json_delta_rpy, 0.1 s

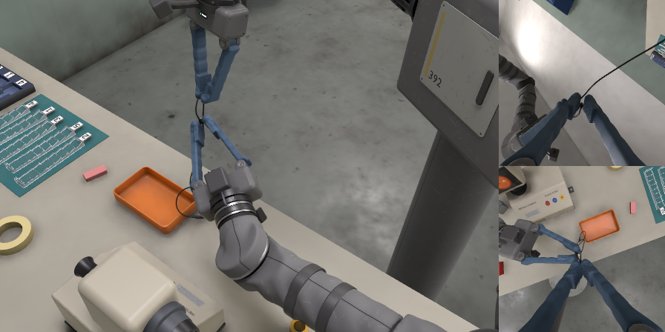R 505 -135 291, 19 7 -98, 34 -94 0, 0. L 522 -111 240, -3 -98 19, 92 -10 -39, 6. Camera 662 504 781, -24 -66 -71, -94 35 -1

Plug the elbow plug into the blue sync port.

{"right": {"position": {"x": 0.7, "y": -3.3, "z": -1.4}}, "left": {"grip": 0.06}}
